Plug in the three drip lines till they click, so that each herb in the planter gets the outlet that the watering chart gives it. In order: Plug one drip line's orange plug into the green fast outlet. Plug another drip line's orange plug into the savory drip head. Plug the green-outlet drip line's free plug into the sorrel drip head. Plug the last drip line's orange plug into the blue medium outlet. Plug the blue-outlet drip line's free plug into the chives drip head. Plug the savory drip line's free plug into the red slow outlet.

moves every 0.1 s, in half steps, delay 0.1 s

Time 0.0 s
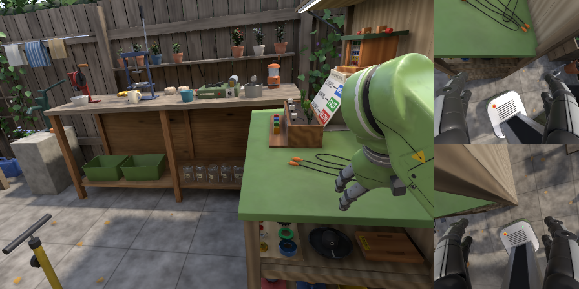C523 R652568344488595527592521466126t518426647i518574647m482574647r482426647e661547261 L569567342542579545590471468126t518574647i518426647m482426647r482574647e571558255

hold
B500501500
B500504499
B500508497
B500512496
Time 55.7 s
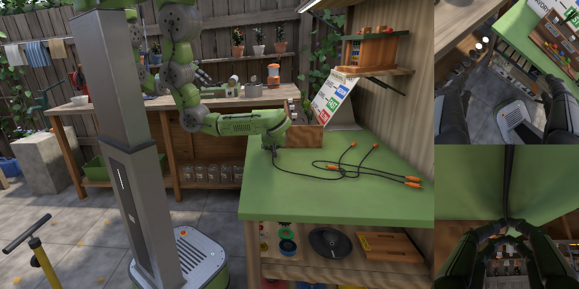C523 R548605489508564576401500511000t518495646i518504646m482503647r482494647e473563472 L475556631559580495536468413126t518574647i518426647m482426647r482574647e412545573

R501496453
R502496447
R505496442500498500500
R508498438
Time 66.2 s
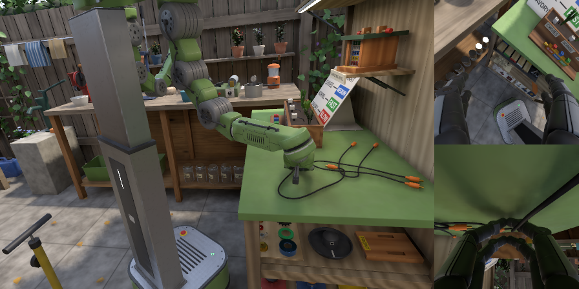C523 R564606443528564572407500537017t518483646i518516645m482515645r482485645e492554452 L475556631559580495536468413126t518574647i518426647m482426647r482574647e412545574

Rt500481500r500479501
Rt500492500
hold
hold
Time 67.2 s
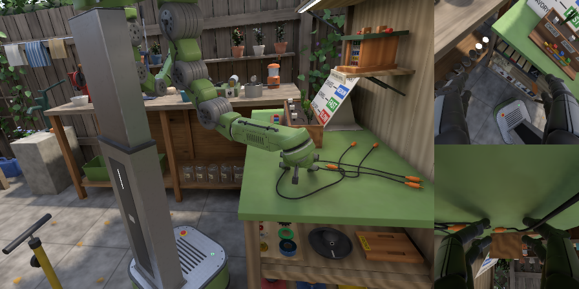C523 R563606443528564572407500537055t518464647i518536647m482535646r482464646e491554452 L475556631559580495536468413126t518574647i518426647m482426647r482574647e412545574

R491500502
R491500502
R491498502
R492498500
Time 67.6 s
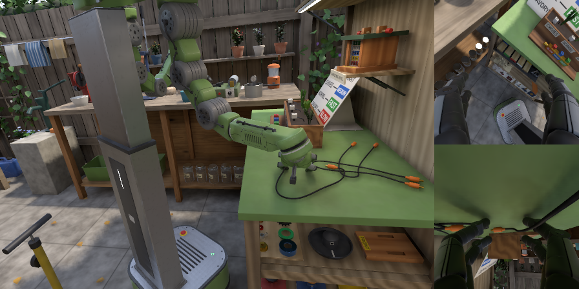C523 R561606444528564572407500537055t518464647i518536647m482535646r482464646e490555453 L475556631559580495536468413126t518574647i518426647m482426647r482574647e412545574

R492498500
R491500502
R491500502
R493500503
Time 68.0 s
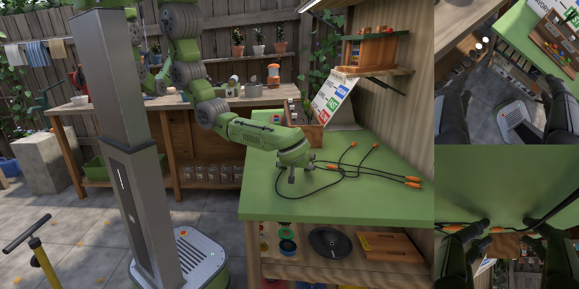C523 R560606444528564572407500537055t518464647i518536647m482535646r482464646e489555454 L475556631559580495536468413126t518574647i518426647m482426647r482574647e412545574

hold
R496498499
hold
hold
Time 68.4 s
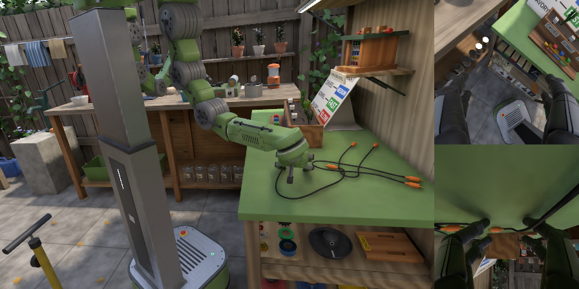C523 R560606444528564572407500537055t518464647i518536647m482535646r482464646e489555454 L475556631559580495536468413126t518574647i518426647m482426647r482574647e412545574

R497498493498500502500t500498500i500502500m500502500r500498500
R499496485495500503500t500493500i500507500m500508500r500493500
R499494471493500507500i500507500r500493500
R499494461490500510500m500505500
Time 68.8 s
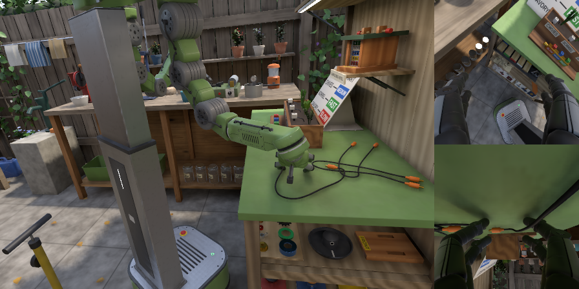C523 R560606442527566570407499537063t518460647i518539647m482540646r482461647e490554452 L475556631559580495536468413126t518574647i518426647m482426647r482574647e412545574

R500494457488500512500
R502492460485500513500
R500492469480498517500
R501490482478498520500
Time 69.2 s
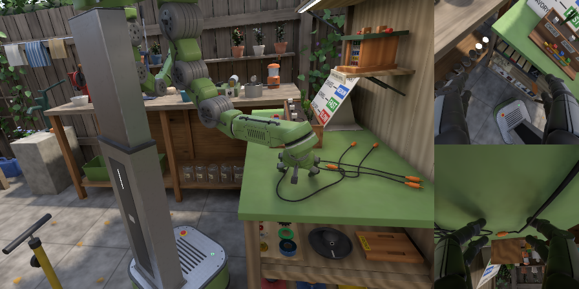C523 R560605433520575563407494537069t518457647i518543647m482543646r482457646e494551449 L475556631559580495536468413126t518574647i518426647m482426647r482574647e412545574

R502490492475500522500
R502488498473500523500
R502488502473498523500
R502490500473498523500
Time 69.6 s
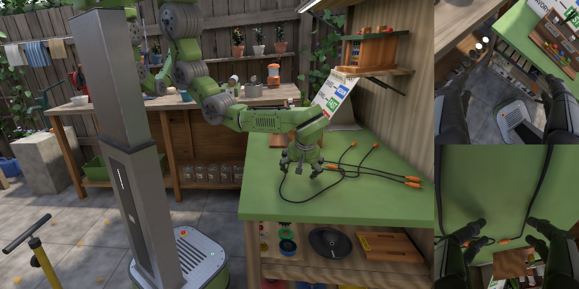C523 R560603431504589546409484538069t518457647i518543647m482543646r482457646e498549451 L475556631559580495536468413126t518574647i518426647m482426647r482574647e412545574

R502490500473500525500
R504490501473500525500
R504490501475498524500
R504490501477498522500e526474511 Le500502500
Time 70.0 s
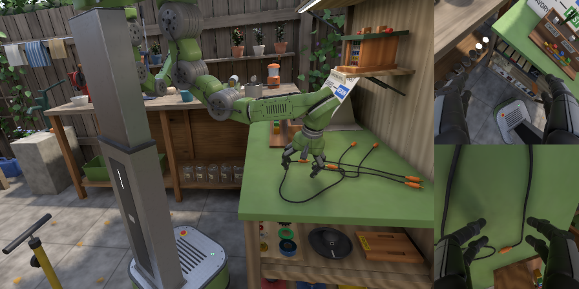C523 R561601431487595527412476542069t518457647i518543647m482543646r482457646e503546453 L475556631559580495536468413126t518574647i518426647m482426647r482574647e412545573

R500494502482500517500
R500496500488500510500
R498496500
R498496500498500502500
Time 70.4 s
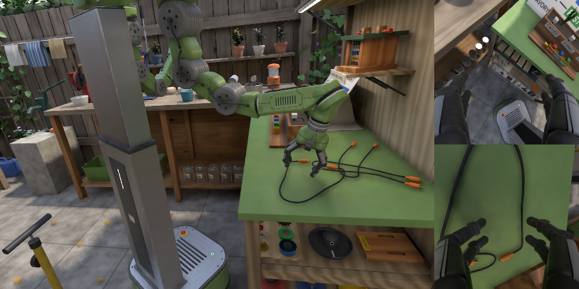C523 R561601431478596518415472544069t518457647i518543647m482543646r482457646e506543455 L475556631559580495536468413126t518574647i518426647m482426647r482574647e412546574

hold
hold
hold
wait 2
R496498501
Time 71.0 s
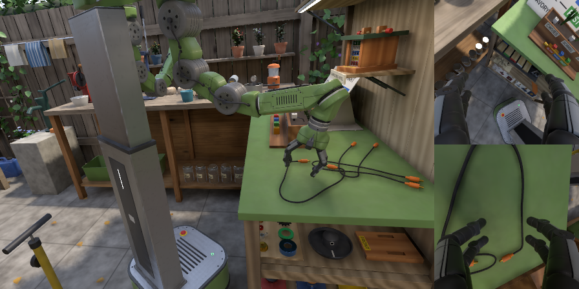C523 R561601431478596518415472544069t518457647i518543647m482543646r482457646e506543455 L475556631559580495536468413126t518574647i518426647m482426647r482574647e412546574

hold
hold
hold
B504502503
B514508510
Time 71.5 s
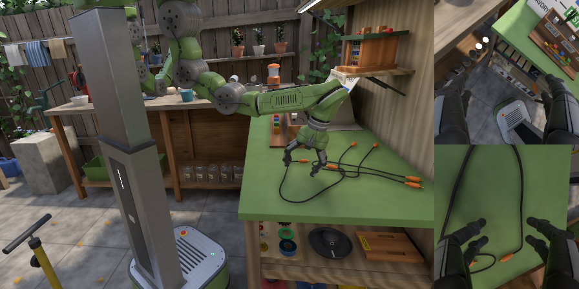C523 R561601432478596518415472544069t518457647i518543647m482543646r482457646e507543456 L475556631559580495536468413126t518574647i518426647m482426647r482574647e412546574

B525515517
B531518521
B529517520
B519511513
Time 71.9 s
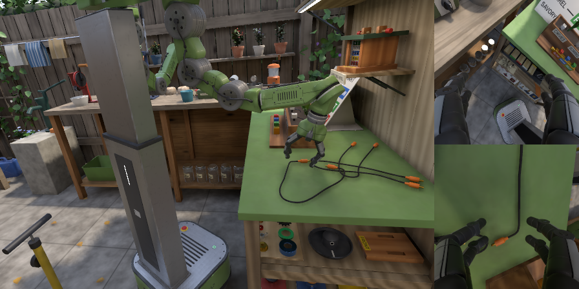C523 R567600453477596516412472539069t518457647i518543647m482543646r482457646e511543474 L470556648559580498541468415126t518574647i518426647m482426647r482574647e411546587

hold
hold
hold
hold
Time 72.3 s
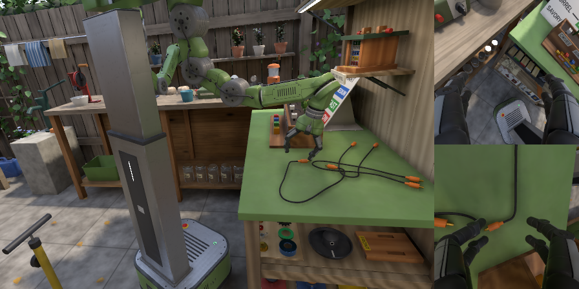C523 R568601455477596517412472539069t518457647i518543647m482543646r482457646e512543476 L469555649560580499542468415126t518574647i518426647m482426647r482574647e410546588

hold
hold
hold
hold
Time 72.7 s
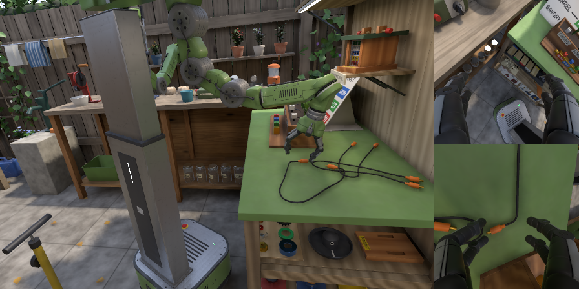C523 R568601457477596516412472539069t518457647i518543647m482543646r482457646e512543476 L469556651559580498542467415126t518574647i518426647m482426647r482574647e410546588

hold
hold
R499498498501504496500t500506500i500494500m500494500r500506500
R499496502502510492500t500511500i500489500m500489500r500511500
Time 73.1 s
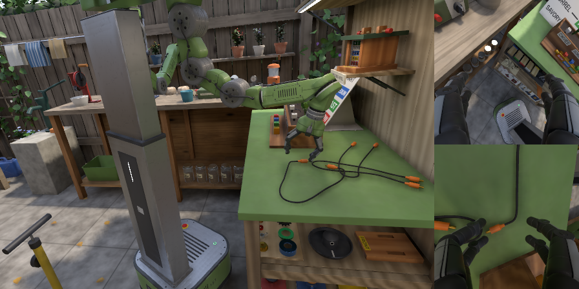C523 R568601455478596517412473540067t518459647i518542647m482542646r482458646e511543476 L469555649559580499542468415126t518574647i518426647m482426647r482574647e410546588

R499494504504518486500t500512500i500488500m500488500r500512500e477504502 L498502506
R497494503505524483500t500512500i500488500m500488500r500512500
R498494499506528479500t500512500i500488500m500488500r500512500
R498496499506530477500t500503499i500495499m500496499r500504499
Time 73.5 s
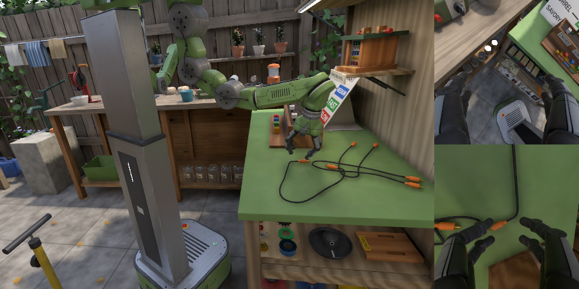C523 R569600456493597522417482553036t518475647i518527647m482527646r482473647e505546477 L469556650559580499542468415126t518574647i518426647m482426647r482574647e410545588

R498494499506530477500t500513496i500480494m500481494r500519494
R498494499506530477500t500503500i500496500m500497500r500504500
R500494500508530477500m500499502
R499496502508530477500t500506499i500491498m500491498r500509498
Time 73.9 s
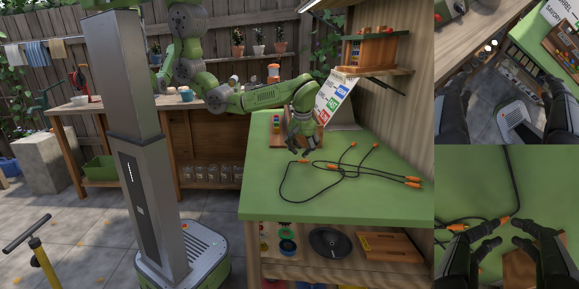C523 R570598456518595526431493572022t518481646i518518646m482519646r482481646e495550480 L469556650559580499542468415126t518574647i518426647m482426647r482574647e410545588

R499496504506530479500t500499501i500502501m500501501r500498501
R498496501506530479500
R498494499506530477500
R498494499506530477500
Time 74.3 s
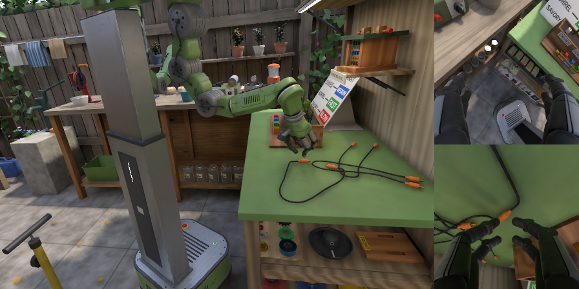C523 R571598457536590524446499584022t518480647i518519646m482519646r482481646e486553485 L469556650559580499542468415126t518574647i518426647m482426647r482574647e410545588

R499496502506530477500
R499496502506530477500
R499496502506530477500
R499496502506530477500
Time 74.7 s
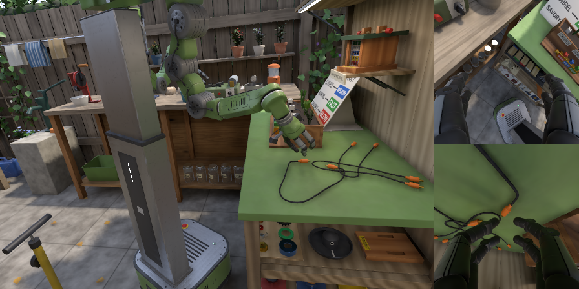C523 R572597457555582518466502594024t518480647i518520647m482520646r482480646e476555491 L469556650559580499542468415126t518574647i518426647m482426647r482574647e410545588

R499496504506530477500
R499496502506530477500
R501498502506530477500
R501496502504528478500
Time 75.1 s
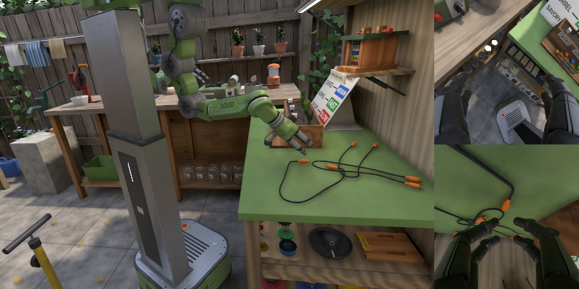C523 R572596458571570507488501599024t518480647i518520647m482520646r482480646e466556499 L469556650559580499542468415126t518574647i518426647m482426647r482574647e410545588

R499496502502520484500
R498498501503512488500
R499498498502506494500
hold
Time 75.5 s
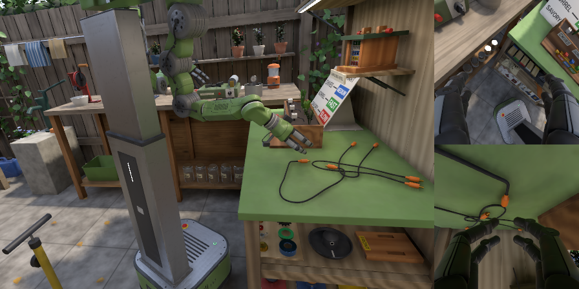C523 R573595458577564500499500600024t518480647i518520647m482520646r482480646e462556502 L469556650559580499542468415126t518574647i518426647m482426647r482574647e410545588

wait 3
R500500500
hold
R501502498
hold
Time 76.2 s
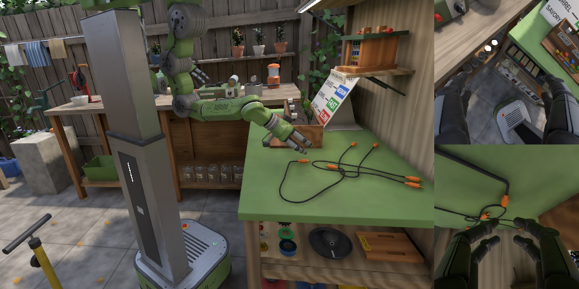C523 R573595458577564500499500600024t518480647i518520647m482520646r482480646e462556501 L469556650559580499542468415126t518574647i518426647m482426647r482574647e410545588

hold
hold
R500506500
R500516500
R501528498
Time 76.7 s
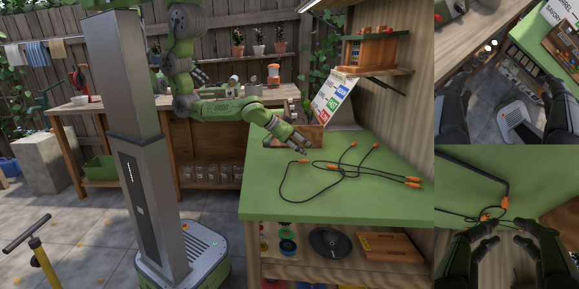C523 R573597458577564500499500600024t518480647i518520647m482520646r482480646e462556501 L469556650559580499542468415126t518574647i518426647m482426647r482574647e410545588

R501534498502502499500
R501532498
R500528500500500500500
R498524499
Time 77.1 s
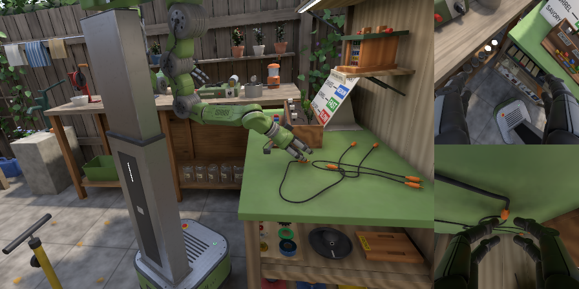C523 R573604458577564501500500600024t518480647i518520647m482520646r482480646e462557501 L469556650559580499542468415126t518574647i518426647m482426647r482574647e410545588

R499520498
R499514498
R498512499
hold
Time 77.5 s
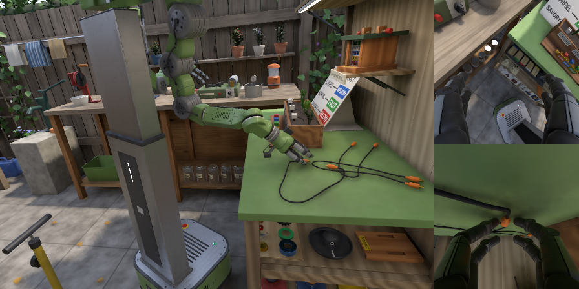C523 R573606458577563500500500600024t518480647i518520646m482520646r482480646e462557501 L469556650560580499542468415126t518574647i518426647m482426647r482574647e410545588

hold
hold
R498510499t500505500i500496500m500495500r500504500
R498508499
Rt501506500m500495500r500505500
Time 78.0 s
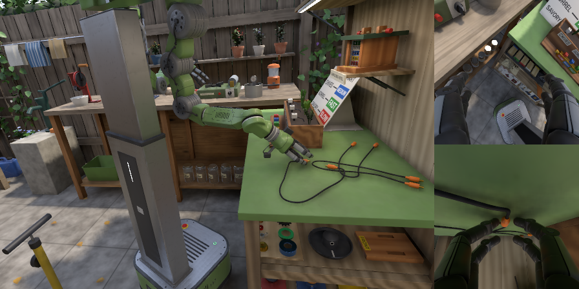C523 R573606458577564500500500600020t518483647i518519646m482516647r482482646e462557501 L469556650560580499542468415126t518574647i518426647m482426647r482574647e410545588

Rt501506500i500495500m500495500r500505500
Rt500506500m500495500r500505500
Rt500506499i500495500m500495500r500505500
Ri500495500m500495500r500505500
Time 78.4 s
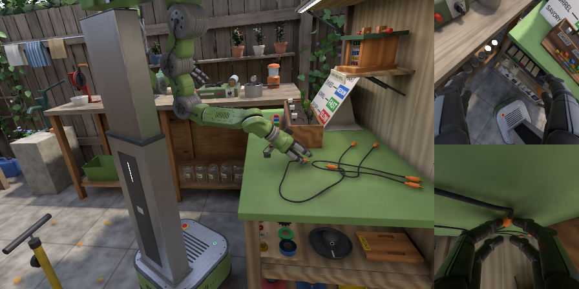C523 R573606458577564500500500600013t518489647i518517647m482511647r482488647e462557501 L469556650560580499542468415126t518574647i518426647m482426647r482574647e410545588

Rt501501499i500499500m500495500r500505500
Rm500495500r500505500
Rm500496500r500505500
Rt500507497i500490497m500491496r500508496
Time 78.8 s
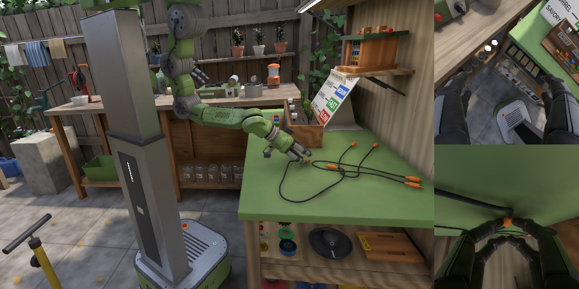C523 R574606458577564501500500600012t518489647i518517647m482506647r482493647e462557501 L469556650560580499542468415126t518574647i518426647m482426647r482574647e410545588

Rt500519491i500473487m500475485r500524485
Rt500529483i500459475m500463471r500537472
Rt500529482i500456471m500461469r500538470
hold
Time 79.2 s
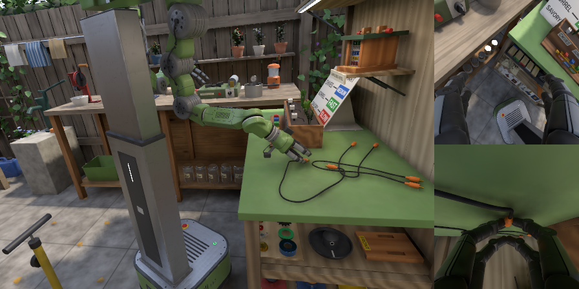C523 R574606458577564501500500600008t518492646i518516646m482504645r482495645e462557501 L469556650560580499542468415126t518574647i518426647m482426647r482574647e410545588

hold
R500480500493494504500
R507450504485488509500i500457472
R518426509476478514500
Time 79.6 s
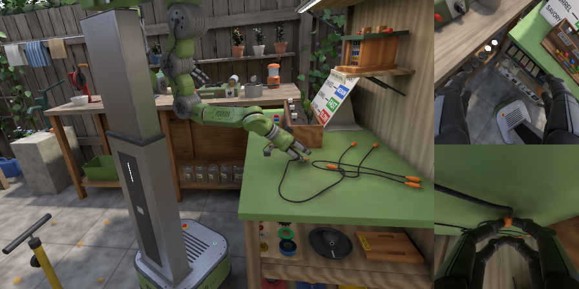C523 R574601459575566500495505600007t518492646i518515646m482504645r482495645e463557500 L469556650559580499542468415126t518574647i518426647m482426647r482574647e410545588

R521420514468470519500t501526484i500460475m500464473r500535474
R522416518465464522500t501527483i500459474m500463472r500536473
R523418523463462523500t500528482i500458472m500462470r500538471
R525418529463460523500
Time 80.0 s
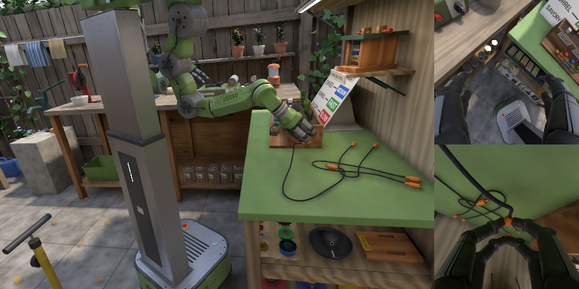C523 R579585463564576499469527591007t519492646i518515646m482504645r482495645e470555494 L469556650559580499542468415126t518574647i518426647m482426647r482574647e410545588

R523422539463460523500
R518424548463460523500
R512428557463460521500
R508434564461460521500
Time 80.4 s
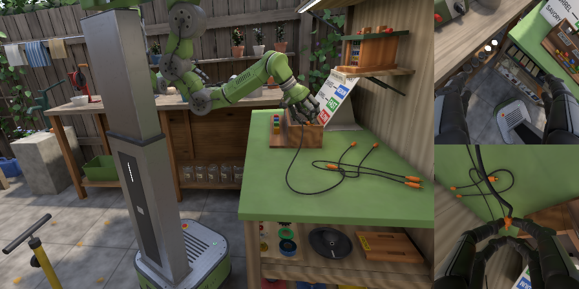C523 R582569473552585493440542568007t518492646i518515646m482504645r482495645e482551491 L469556650559580499542468415126t518574647i518426647m482426647r482574647e410545588

R506438572461460521500
R503444575461460523500
R502450577463460523500
R499460581465460524500
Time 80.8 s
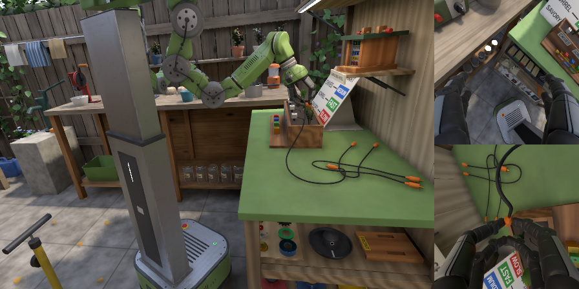C523 R583556491541589480416545529007t518492646i518515646m482504645r482495645e493545494 L469556650559580499542468415126t518574647i518426647m482426647r482574647e410545588

R495470581465460524500
R486488583466458520500t501526484i500460475m500464473r500535474
R478504585468456519500t501520489i500467483m500471481r500528482
R469522585468454519500t500514493i500476489m500480488r500520489
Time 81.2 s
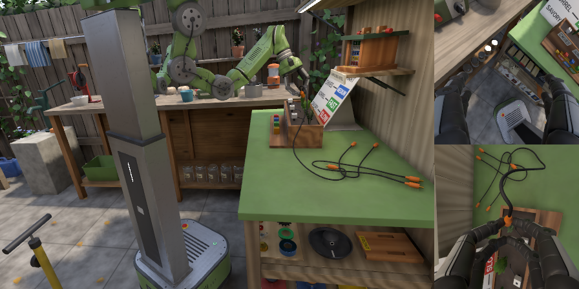C523 R581555506536588470407536495008t519491646i518515646m482504645r482495645e498541501 L469556650559580499542468415126t518574647i518426647m482426647r482574647e410545588

R465534586469454517500t500513494i500478491m500482490r500518491
R459546584469454515500
R456554579469454515500r500518490
R456562573469454517500t500516492i500476489m500479488r500520488
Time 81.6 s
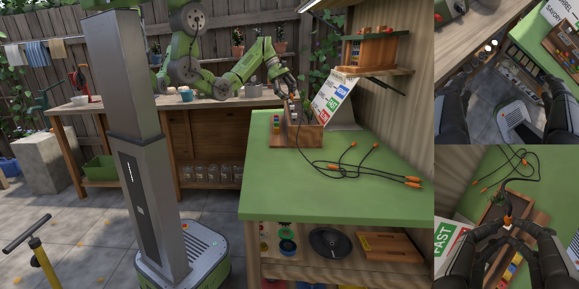C523 R572564525538584461412519456009t518490646i518515646m482505646r482495645e494544506 L469556650559580499542468415126t518574647i518426647m482426647r482574647e410545588

R455568567471454517500t500514493i500478490m500481489r500518490
R458570557473458516500
R463568548475462516500t500516492i500476489m500479488r500520489
R473560532482472512500
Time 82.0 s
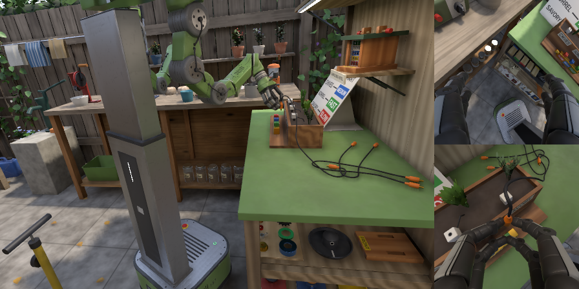C523 R564578538541580455430496429009t518490646i518515646m482505646r482495645e490549509 L469556650559580499542468415126t518574647i518426647m482426647r482574647e410545588

R483550516490484508500
R492530506t500514493i500478490m500480489r500519490
Rm500481489r500518490
R499500498502498501500
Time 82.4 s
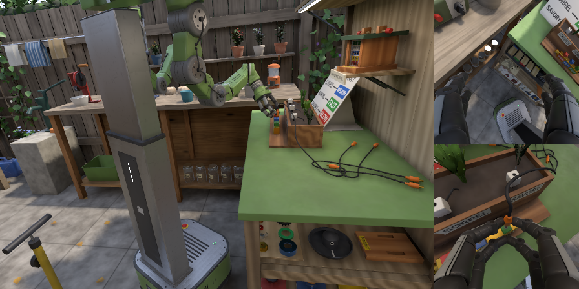C523 R562585540541579454435490425009t518490646i518515646m482505646r482494645e489550509 L469556650559580499542468415126t518574647i518426647m482426647r482574647e410545588

hold
R499498498
hold
hold
hold
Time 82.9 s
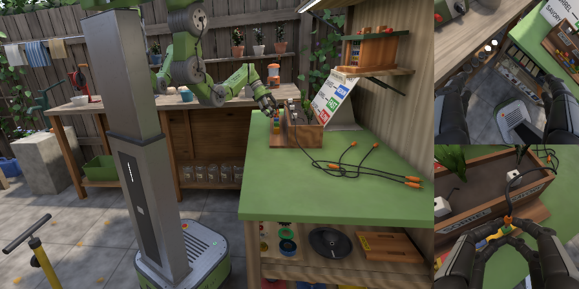C523 R562585540541579455436490424009t518490646i518515646m482505646r482494645e488550509 L469556650559580499542468415126t518574647i518426647m482426647r482574647e410545588

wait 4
R498504499499500498500
R498512499
R496518501499500498500
R496520501497500497500
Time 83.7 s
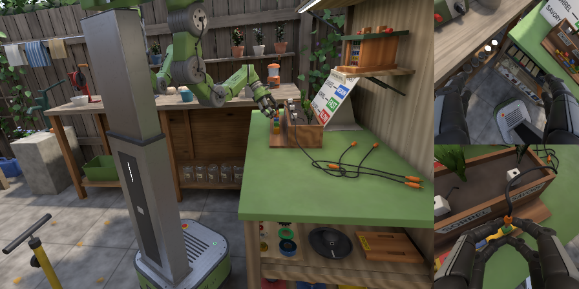C523 R562587540542578454435491424009t518490646i518515646m482505646r482494645e488551509 L469556650559580499542468415126t518574647i518426647m482426647r482574647e410545588

R498520501
R498516499
R499514498
R499512498
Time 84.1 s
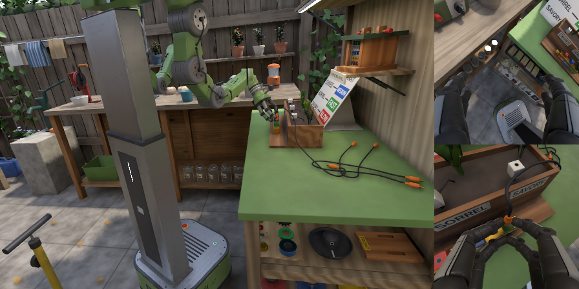C523 R561591541543577453435490424009t518490646i518515646m482505646r482494645e488552509 L469556650559580499542468415126t518574647i518426647m482426647r482574647e410545588

R499512498t500516492i501476489m500479488r500520488
R499512498t500519490i501472486m500475485r500524485
Rt500522488i501468483m500471481r500528482
Rt500524486i501464479m500468477r500532478
